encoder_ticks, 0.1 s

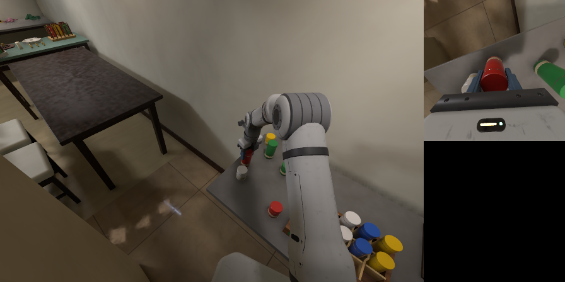R joints -26 50 85 0 45 -31, 614 276 76, 0 0 -100, 83 -55 0, 48. Torso joints 539. Base. Camera -2 185 773, 64 30 -71, 42 -91 0
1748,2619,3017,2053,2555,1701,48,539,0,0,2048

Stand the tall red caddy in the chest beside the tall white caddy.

1753,2590,3028,2053,2573,1695,40,539,0,0,2048
